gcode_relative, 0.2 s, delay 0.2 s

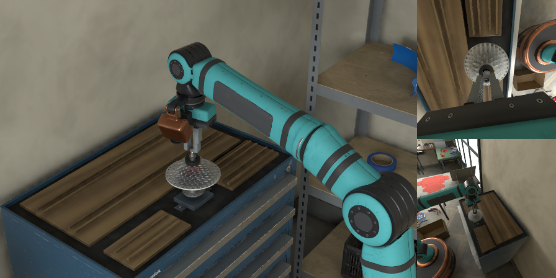R 644 -343 163, 0 0 -100, -97 23 0, 16. Camera 216 1048 1073, 23 -82 -52, -96 -26 -1

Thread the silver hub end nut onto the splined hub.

G91 G1 X0.1 Y0.0 Z-4.3 A0.0 B0.0 C0.0 S0.0
